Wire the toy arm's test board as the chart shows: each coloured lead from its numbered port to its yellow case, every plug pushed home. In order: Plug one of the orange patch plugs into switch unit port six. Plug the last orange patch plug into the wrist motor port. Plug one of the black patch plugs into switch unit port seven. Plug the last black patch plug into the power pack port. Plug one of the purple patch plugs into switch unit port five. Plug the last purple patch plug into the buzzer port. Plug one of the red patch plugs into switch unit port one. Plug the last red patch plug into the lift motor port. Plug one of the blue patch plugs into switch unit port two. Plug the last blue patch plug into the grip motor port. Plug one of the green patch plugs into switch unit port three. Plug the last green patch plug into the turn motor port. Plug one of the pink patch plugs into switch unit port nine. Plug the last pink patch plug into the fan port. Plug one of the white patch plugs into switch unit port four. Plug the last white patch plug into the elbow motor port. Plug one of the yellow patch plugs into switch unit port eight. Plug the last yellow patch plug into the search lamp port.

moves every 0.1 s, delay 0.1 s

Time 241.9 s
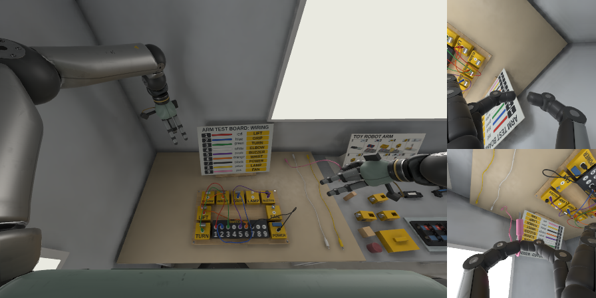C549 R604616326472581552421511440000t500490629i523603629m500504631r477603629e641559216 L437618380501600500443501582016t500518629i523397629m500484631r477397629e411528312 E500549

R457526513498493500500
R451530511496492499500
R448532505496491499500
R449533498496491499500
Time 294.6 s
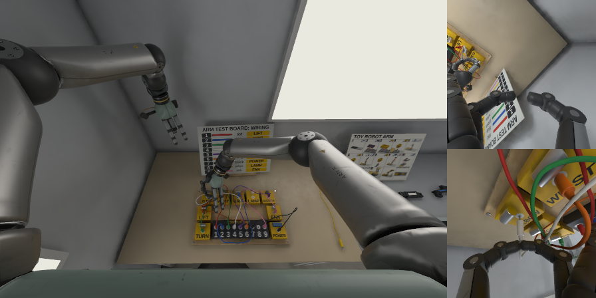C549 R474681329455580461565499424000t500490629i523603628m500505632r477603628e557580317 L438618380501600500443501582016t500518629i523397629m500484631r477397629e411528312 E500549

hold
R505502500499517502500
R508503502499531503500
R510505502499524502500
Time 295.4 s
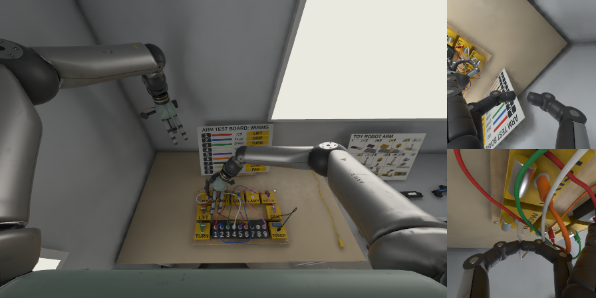C549 R476683331442578476538500408000t500490629i523603628m500505631r477603628e572587313 L438618380501600500443501582016t500518629i523397629m500484631r477397629e410528312 E500549

R501510496
hold
R501507496
hold
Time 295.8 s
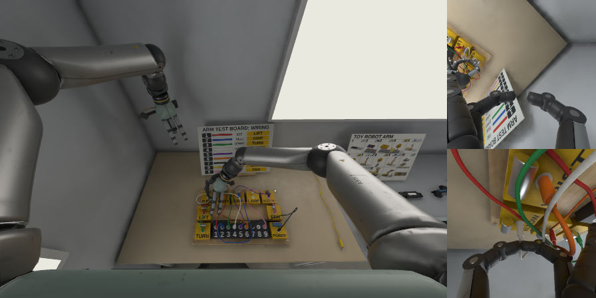C549 R476684331443578476538499408000t500490629i523603628m500505631r477603628e572587313 L438618380501600500443501582016t500518629i523397629m500484631r477397629e411528312 E500549

hold
hold
R501503498t500498501i500499501m500507500r500499501
R501499499t500494501m500512500
R501498499500500500500t500490501m500515499
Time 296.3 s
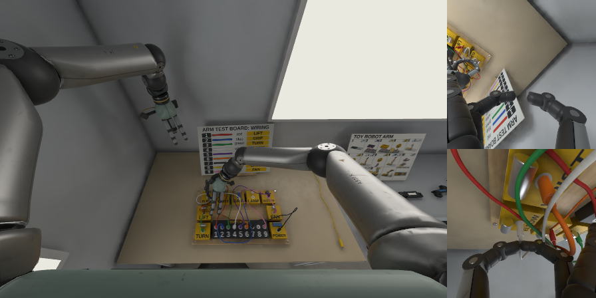C549 R476684331443578476538499408000t500490628i523603628m500507630r477603628e572587313 L438618380501600500443501582016t500518629i523397629m500484631r477397629e411528312 E500549

Rm500511501
R501497498t500496500m500505501
R501493500501500499500
R504482512504500490500t500501500
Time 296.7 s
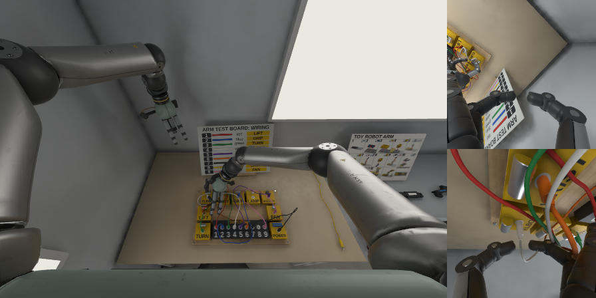C549 R476683330443579476538499408019t500481629i523603629m500518630r477602629e572587312 L438618380501600500443501582016t500518629i523397629m500484631r477397629e411527312 E500549

R507471525508500480500m500498500e475459517
R506461536511501473500e457449519
R505457539510503471500m500498500e445448514
R510453527505508480500e467456509
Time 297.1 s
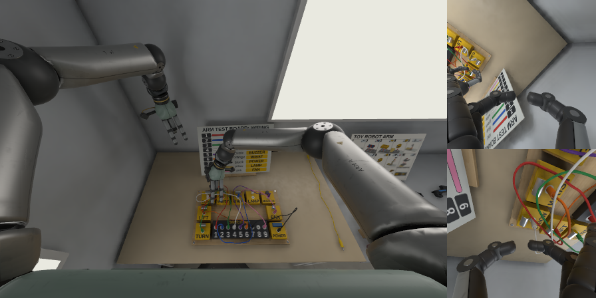C549 R479671342468594487537499407017t500482629i523603629m500517631r477602629e564573318 L438618380501600500443501582016t500518629i523397629m500484631r477397629e410528311 E500549

R520454511500513490500m500499500e502469504
R540469493496518496500
R554487480493520499500
R560497475492522499500
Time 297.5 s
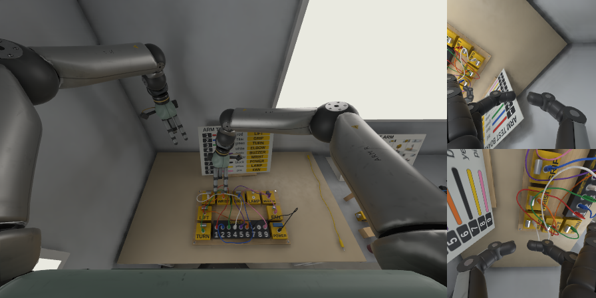C549 R492656345480598490516494401016t500482629i523603629m500516631r477602629e565559320 L438618380501600500443501582016t500518629i523397629m500484631r477397629e412527312 E500549

R558501475492523499500
R557502474492523498500
R557501474491523498500
R558501473491523498500e552501472
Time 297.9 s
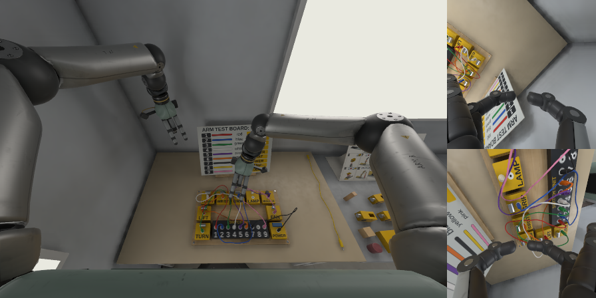C549 R516656335478597487482483403016t500482629i523603629m500516631r477602629e591562313 L438618380501600500443501582016t500518629i523397629m500484631r477397629e410528311 E500549

R558502474491522498500
R558502475491522498500
R558502474491523497500
R556501475491522497500
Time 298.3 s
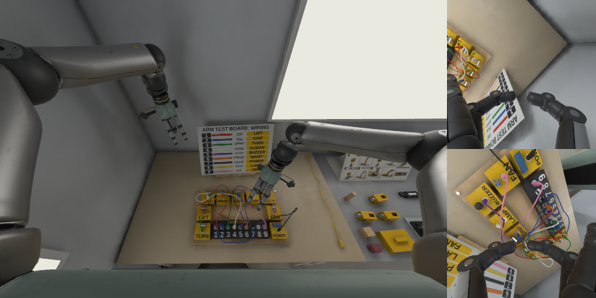C549 R541657324475595482450472418016t500482629i523603629m500516631r477602629e613563299 L438618380501600500443501582016t500518629i523397629m500484631r477397629e410528312 E500549

R557501474491522497500
R556501475491522497500e530494460
R557501475491522496500
R557501475491522496500
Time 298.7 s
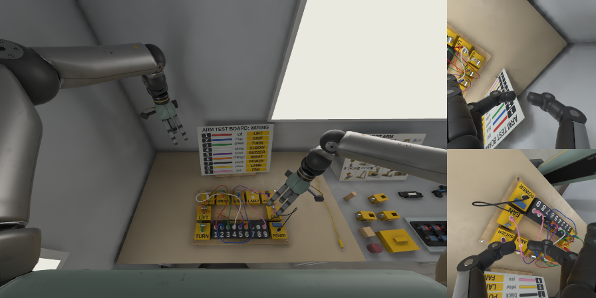C549 R566658314473594479425465444016t500482629i523603629m500516631r477602629e629562280 L438618380501600500443501582016t500518629i523397629m500484631r477397629e410528312 E500549

R556502475491522495500
R557502475490522495500
R558501474490522495500
R557501475490522495500
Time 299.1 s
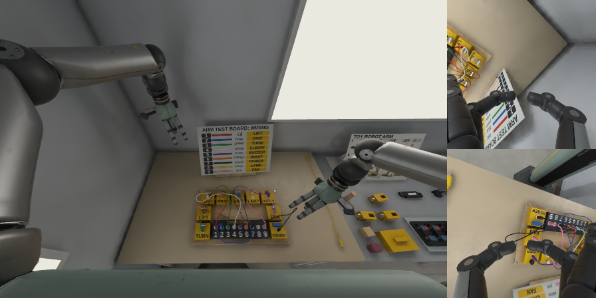C549 R591659303471592475409465477016t500482629i523603629m500516631r477602629e638560263 L437618380501600500443501582016t500518629i523397629m500484631r477397629e410528312 E500549

R557501475490522495500
R556503475490521494500
R555506475490521494500
R550518478490521494500
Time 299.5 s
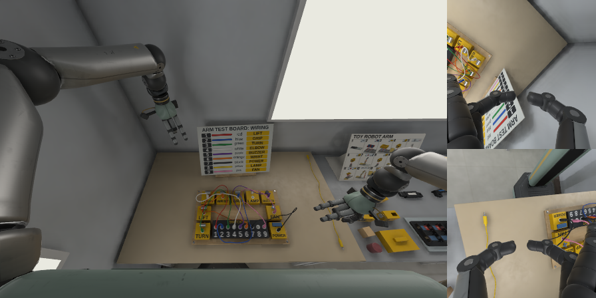C549 R615660293469591471405471512016t500482629i523603629m500516631r477602629e641559250 L437618380501600500443501582016t500518629i523397629m500484631r477397629e410528312 E500549

R541533481490521494500
R526547488490519494500
R512555494492516494500e490521534
R502551498495511495500
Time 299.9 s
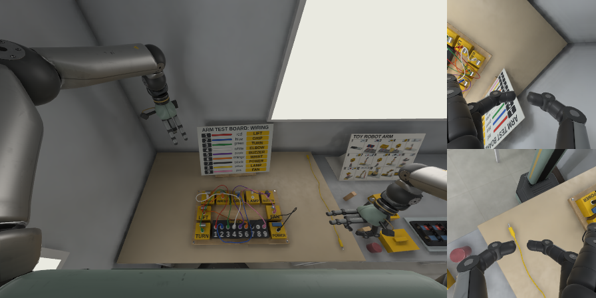C549 R631677287466588468412482544016t500482629i523603629m500516631r477602629e640563254 L437618380501600500443501582016t500518629i523397629m500484631r477397629e410528312 E500549

R500540500498506497500
R499523498499503498500
hold
hold
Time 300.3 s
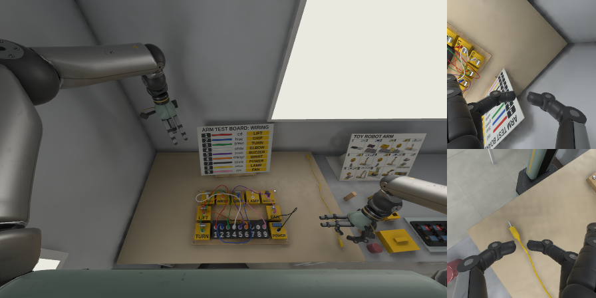C549 R631691286466588467416488552016t500482629i523603629m500516631r477602629e636571263 L437618380501600500443501582016t500518629i523397629m500484631r477397629e410528312 E500549

hold
hold
hold
hold
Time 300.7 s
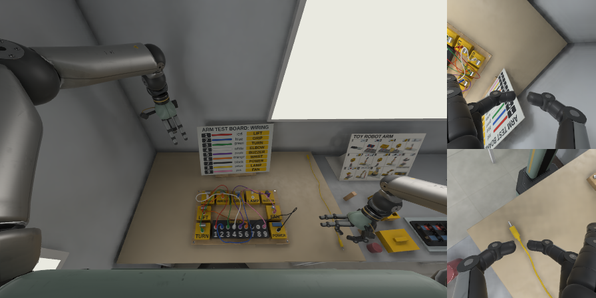C549 R631691286467588467416488552016t500482629i523603629m500516631r477602629e636570263 L437618380501600500443501582016t500518629i523397629m500484631r477397629e410528312 E500549

hold
R498498499
hold
R498499499
hold
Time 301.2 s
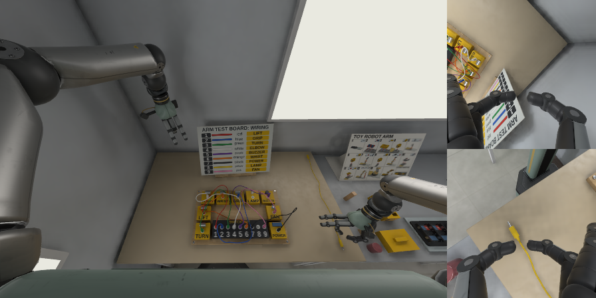C549 R631691286467588467416488552016t500482629i523603629m500516631r477602629e636570263 L437618380501600500443501582016t500518629i523397629m500484631r477397629e410528312 E500549

hold
R499509501500502500500
R499519502500504500500
R499521501500503499500
R499517500500502499500
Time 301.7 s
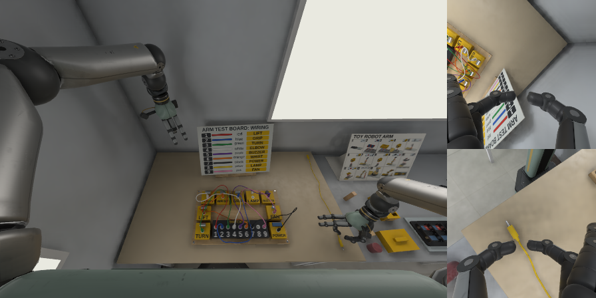C549 R631695287466588468417488555016t500482629i523603629m500516631r477602629e635573265 L437618380501600500443501582016t500518629i523397629m500484631r477397629e410528312 E500549

R500513500
R499509499
R499504499
hold
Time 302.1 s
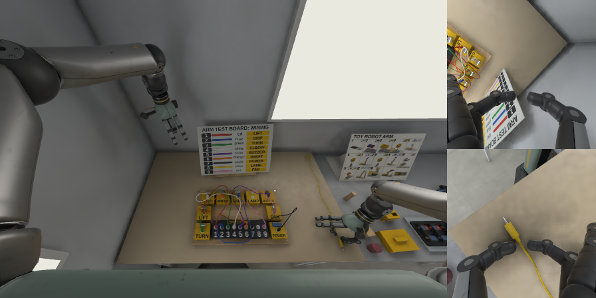C549 R631701287466588468418489556015t500483628i523603629m500516631r477602629e633578268 L437618380501600500443501582016t500518629i523397629m500484631r477397629e410528312 E500549

hold
Rt500498502
Rt500498503
Rt500497503
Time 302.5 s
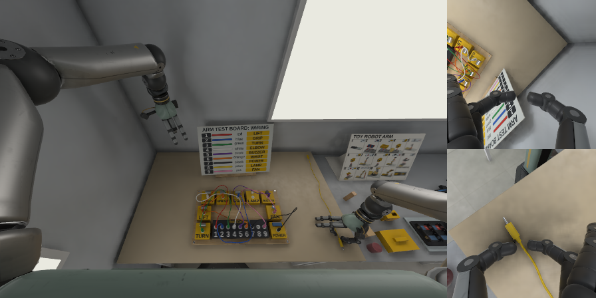C549 R631701287466589468418489556014t500484627i523603629m500516631r477602629e633578268 L438618380501600500443501582016t500518629i523397629m500484631r477397629e411528312 E500549

Rt500499503m500498500
R498500501t500503502m500495500
R497498502
Rt500503501m500495500
Rt500503501m500495500
R498500499t500503501m500495500
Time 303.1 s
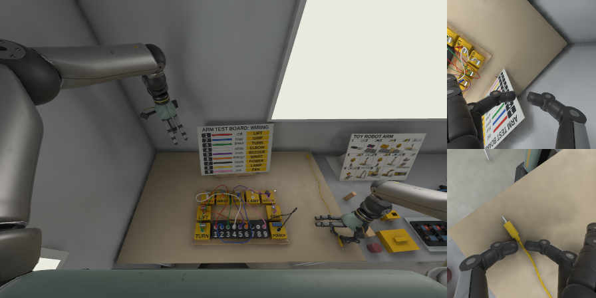C549 R631701288466589468418489556007t500486628i523603629m500511631r477602629e632577268 L437618380501600500443501582016t500518629i523397629m500484631r477397629e410528312 E500549

Rt500503501m500495500
Rt500503501m500495500
R499499500t500504500m500495500
R498495500t500504500m500494499
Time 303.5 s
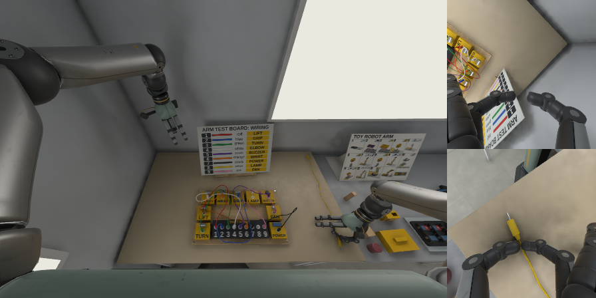C549 R631701288466589468418489556000t500489629i523603629m500506631r477602629e633578268 L437618380501600500443501582016t500518629i523397629m500484631r477397629e410528312 E500549

R498491500t500505500m500494499
R499482502t500506496i500498502m500490493r500498502
R500474505t500510493i500494505m500483488r500496504
R500471509t500509493m500485489r500494505
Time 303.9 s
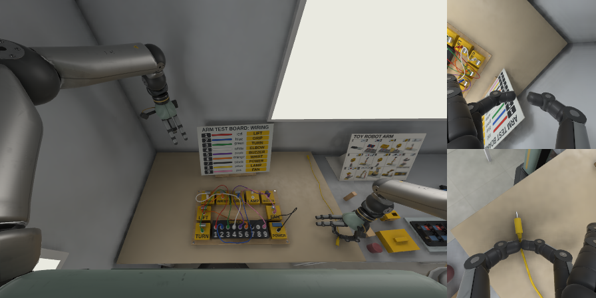C549 R630697288466588468418488556000t500490631i523602629m500505633r477602629e634575266 L437618380501600500443501582016t500518629i523397629m500484631r477397629e410528312 E500549

R500472510i500494505m500485490r500494505
R500478509i500494505r500494505
R500485506i500493505r500493505
R499493502i500493505r500493505
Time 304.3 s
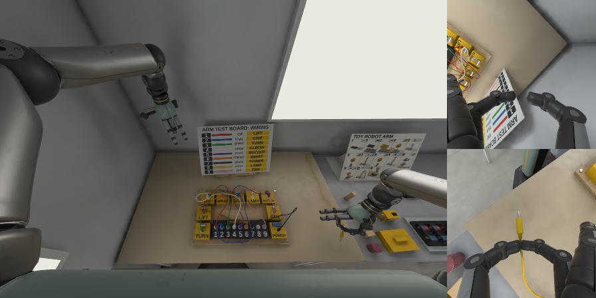C549 R631686293466589469418488556000t500490630i523596635m500505632r477596635e636570265 L437618380501600500443501582016t500518629i523397629m500484631r477397629e410528312 E500549

Rr500493504
Ri500494503r500493504
Rr500493504
Ri500508494r500507495
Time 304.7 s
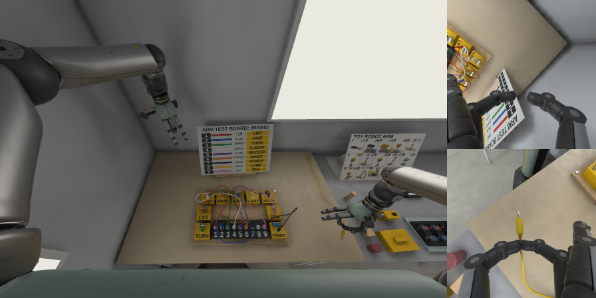C549 R631685293466588468418488556000t500490630i523588640m500505632r477587640e636569265 L437618380501600500443501582016t500518629i523397629m500484631r477397629e410528312 E500549

Ri500514490r500514490
Ri500514490r500514490
Ri500511491r500512491
Rr500507494
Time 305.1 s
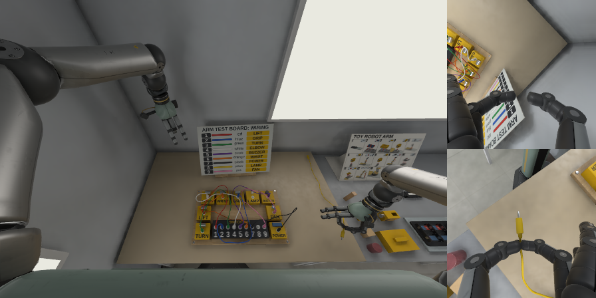C549 R631685293466588468418488556000t500490630i523597633m500505632r477596634e636569265 L437618380501600500443501582016t500518629i523397629m500484631r477397629e410528312 E500549

hold
hold
hold
hold
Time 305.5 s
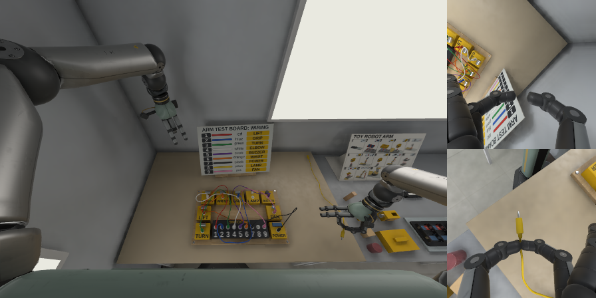C549 R631685293466588468418488556000t500490630i523604628m500505632r477603628e636569265 L437618380501600500443501582016t500518629i523397629m500484631r477397629e410528312 E500549

hold
R499478501509494501500
R499458504519487502500
R500445504526482502500
R499444506528479502500
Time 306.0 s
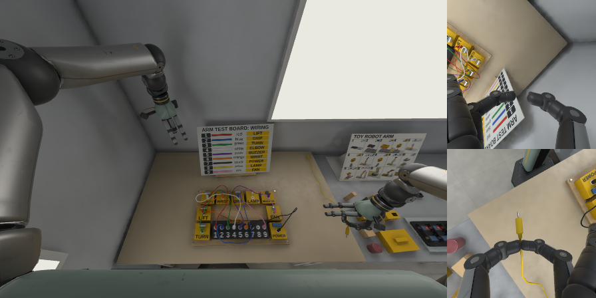C549 R631674295468593481412478542000t500490630i523604628m500505632r477603628e640563253 L437618380501600499443501582016t500518629i523397629m500484631r477397629e410528311 E500549

R498444512528478500500
R496447520528478498500e500491453
R494451527528478496500e497497461
R493454531528478494500
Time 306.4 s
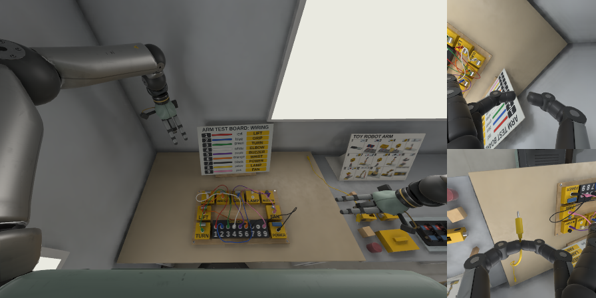C549 R631650303471595511404471499000t500491630i523604628m500505632r477603628e643554228 L437618380501600500443501582016t500518629i523397629m500484631r477397629e410528313 E500549

R492456533527478492500
R492458534527479490500
R492461532525482490500
R490467528520486491500
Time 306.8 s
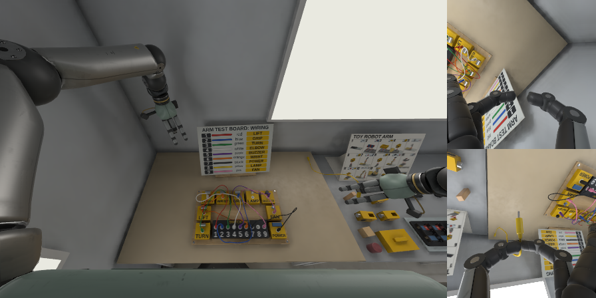C549 R628632318475588540409492460000t500491630i523604628m500505632r477603628e641554217 L437618380501600500443501582016t500518629i523397629m500484631r477397629e410528312 E500549

R478482521511491495500
R463498514
R450507512500498501500e505504522
R444510511499498501500
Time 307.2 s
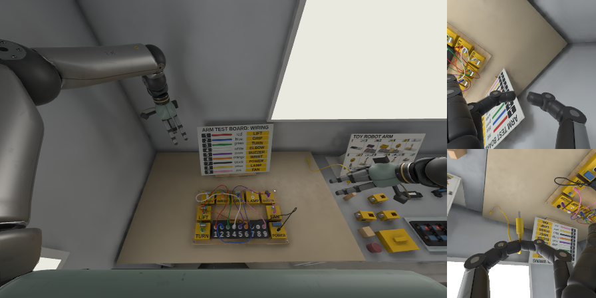C549 R616627327475584548414504450000t500491630i523604628m500505632r477603628e641554217 L437618380501600500443501582016t500518629i523397629m500484631r477397629e410528313 E500549

R442512507499498501500
R442516502498497501500
R444519498498497501500
R444522494499497501500
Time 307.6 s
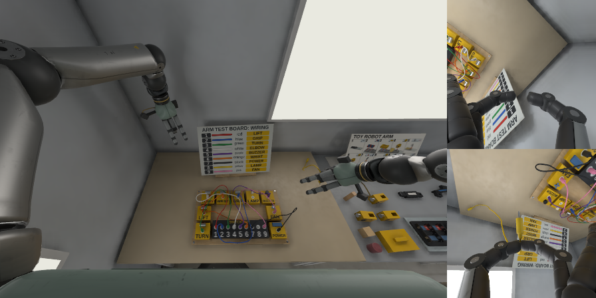C549 R592633330472585545416501446000t500491630i523604628m500505632r477603628e643554229 L437618380501600500443501582016t500518629i523397629m500484631r477397629e410528312 E500549

R446524491499497501500
R447524488499498501500
R448525484498498501500
R451524480499497501500
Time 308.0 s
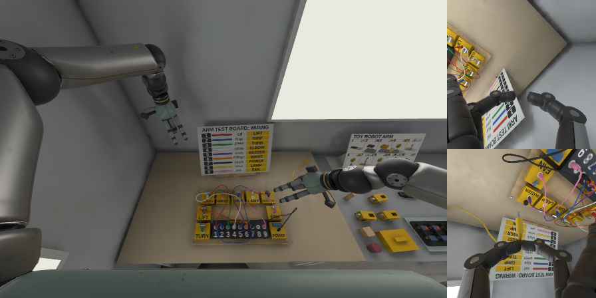C549 R569644326470585543418499443000t500491630i523604628m500505632r477603628e643557244 L438618380501600500443501582016t500518629i523397629m500484631r477397629e410528312 E500549

R452525473499497501500e492512534
R456524467499497501500e491513530
R460523462499497501500
R463524458499497501500
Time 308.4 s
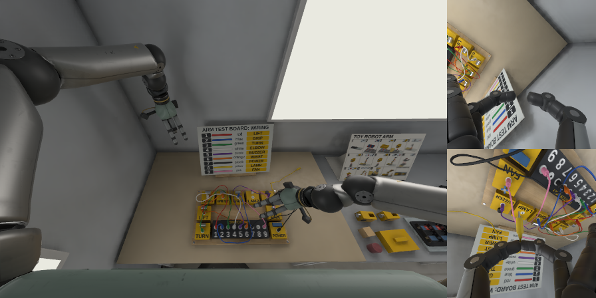C549 R549655314467586539420497440000t500491630i523604628m500505632r477603628e640562258 L438618380501600500443501582016t500518629i523397629m500484631r477397629e411528312 E500549

R468528461499498501500
R473534466499498501500
R483538478
R493537492
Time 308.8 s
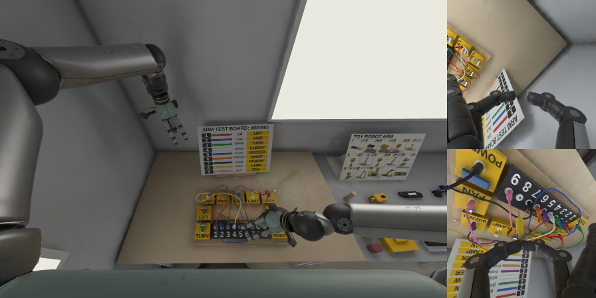C549 R536668299465586537422495437000t500491630i523604628m500505632r477603628e635573265 L438618380501600500443501582016t500518629i523397629m500484631r477397629e411528312 E500549

R497526505e491513511
R497514511e492505514
R498505509
hold
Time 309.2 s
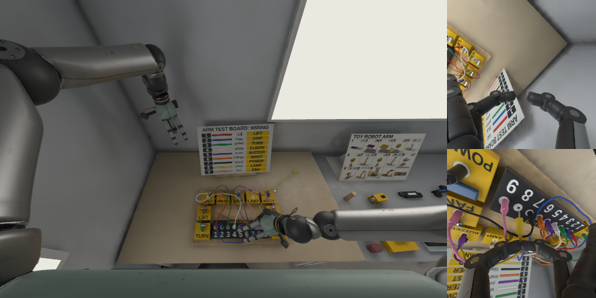C549 R534678301464586537422495437000t500491630i523604628m500505632r477603628e631580270 L438618380501600500443501582016t500518629i523397629m500484631r477397629e411528312 E500549

hold
hold
hold
hold
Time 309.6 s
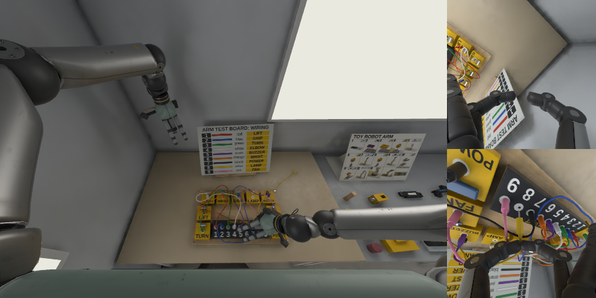C549 R534678301464586537422495437000t500491630i523604628m500505632r477603628e631580270 L438618380501600500443501582016t500518629i523397629m500484631r477397629e411528312 E500549

hold
hold
hold
R500500499
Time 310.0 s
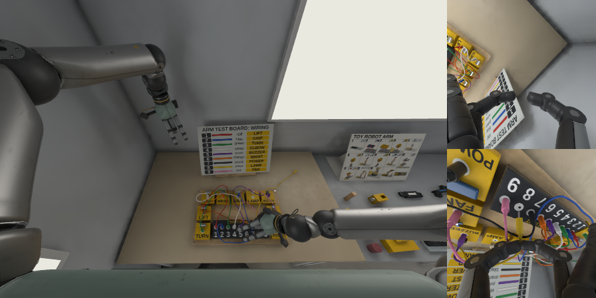C549 R534678301464586537422495437000t500491630i523604628m500505632r477603628e631580270 L438618380501600500443501582016t500518629i523397629m500484631r477397629e411528312 E500549

hold
hold
hold
R499502497501500501500
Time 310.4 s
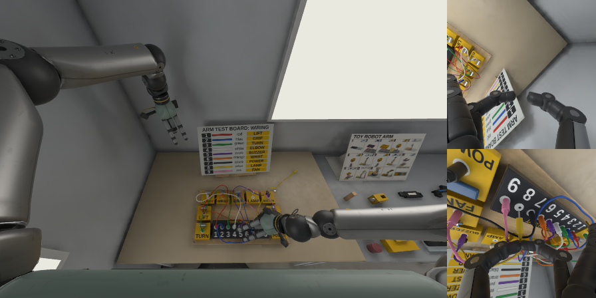C549 R535678302464586537422495437000t500491630i523604628m500505632r477603628e631580270 L438618380501600500443501582016t500518629i523397629m500484631r477397629e411528312 E500549

R499505496503499501500
R498506498
R497506501
R496506503
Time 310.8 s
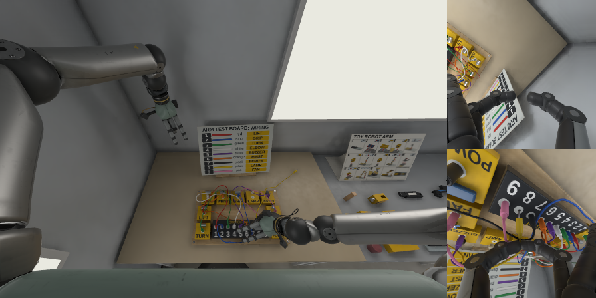C549 R534681301463584539423496436000t500491630i523604628m500505632r477603628e631582269 L438618380501600500443501582016t500518629i523397629m500484631r477397629e411528312 E500549

R496506503
R498504500
R501501496
R504498493
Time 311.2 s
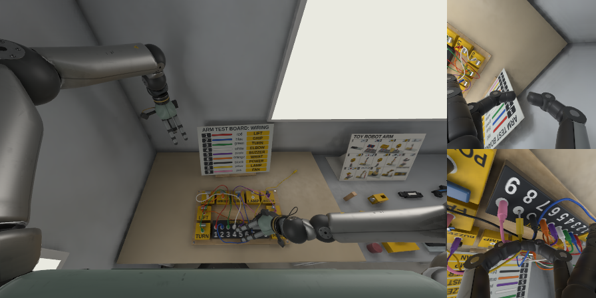C549 R533683302463584539423495436000t500491630i523604628m500505632r477603628e629584271 L438618380501600500443501582016t500518629i523397629m500484631r477397629e411528312 E500549

R505497491501500501500
R505498490502500501500
R505499489502500501500
R504500492502500501500
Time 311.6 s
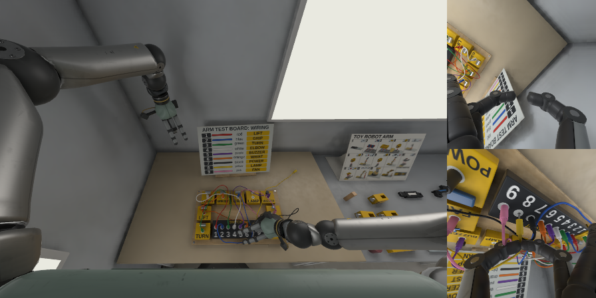C549 R535681300462583540423495436000t500491630i523604628m500505632r477603628e631583267 L438618380501600500443501582016t500518629i523397629m500484631r477397629e411528312 E500549

hold
hold
hold
R503502494503500502500
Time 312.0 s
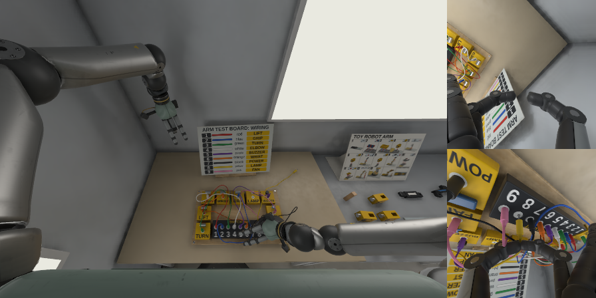C549 R536681299461582541423496436000t500491630i523604628m500505632r477603628e632583265 L438618380501600500443501582016t500518629i523397629m500484631r477397629e411528312 E500549

R505503490506500504500
R506505490
R505508493
R503510497501500500500
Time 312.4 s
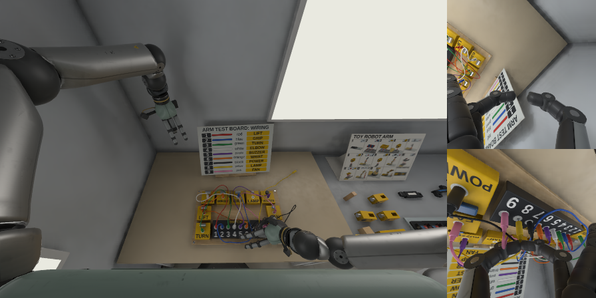C549 R537682296458579546423496436000t500491630i523604628m500505632r477603628e633584262 L438618380501600500443501582016t500518629i523397629m500484631r477397629e411528312 E500549

R501509498
R500509498
R500509498
R501506499
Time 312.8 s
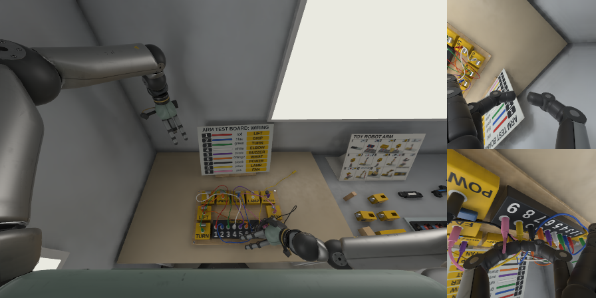C549 R537684296458578546423496436000t500490629i523604628m500505631r477603628e633585261 L438618380501600500443501582016t500518629i523397629m500484631r477397629e411528312 E500549

R501505499
hold
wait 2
R500503499t500499500i500499501m500505499r500499501
R500501499t500494500m500510499
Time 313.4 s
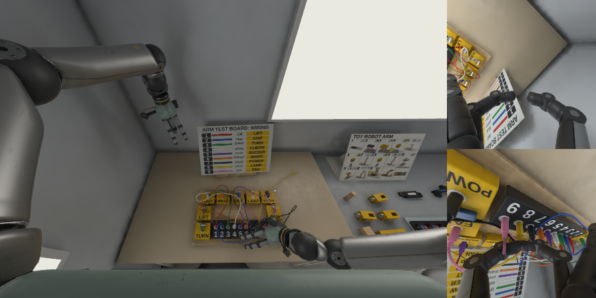C549 R537684297458578546423496436000t500490629i523604628m500505631r477603628e633585262 L438618380501600500443501582016t500518629i523397629m500484631r477397629e411528313 E500549

R500500498t500490500m500515499
Rt500489501m500512500
R499497499t500491500m500504500
R502494499499500500500m500499501
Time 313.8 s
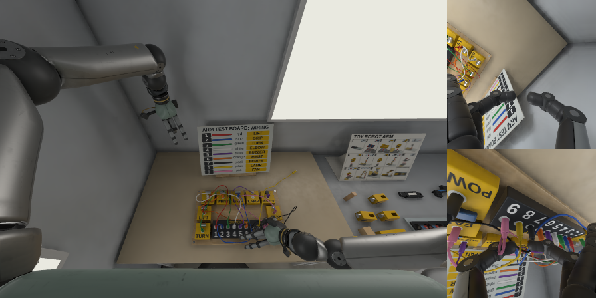C549 R537684296458578546423496436019t500482629i523603629m500518630r477602629e632585261 L438618380501600500443501582016t500518629i523397629m500484631r477397629e411528312 E500549

R513483500492499500500
R526472501486497500500
R534467504483495499500t500500501m500499500
R534468505481494498500t500503501
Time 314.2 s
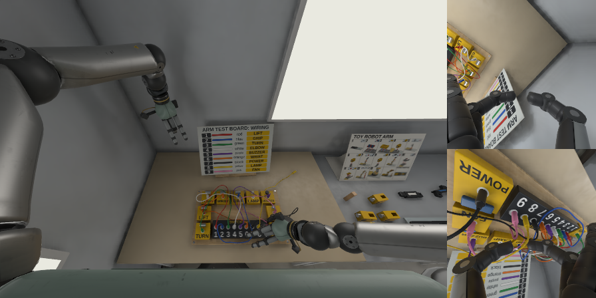C549 R544676296457584534425488435021t500478628i523603629m500516631r477602629e637575258 L438618380501600500443501582016t500518629i523397629m500484631r477397629e411528312 E500549

R534466509484493496500t500504501
R533460515493490491500t500504500
R532462523501486487500
R537476534505482483500
